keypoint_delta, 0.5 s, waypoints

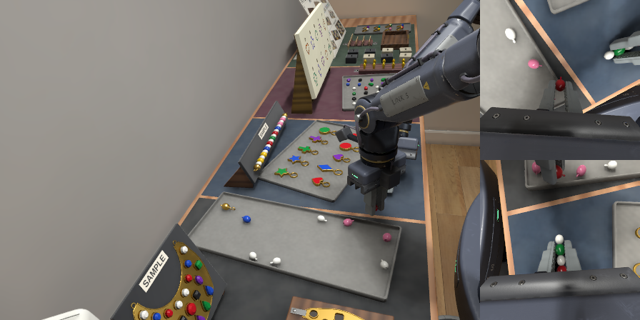R 265 584 732, -27 82 -50, -88 0 47, 15. L 209 550 630, 1 100 1, 87 -1 49, 15. Base. Camera 1440, -7 53 84, 99 14 0

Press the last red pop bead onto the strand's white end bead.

R500500500487500507513500493 L518500533489501479510500521 B500500500
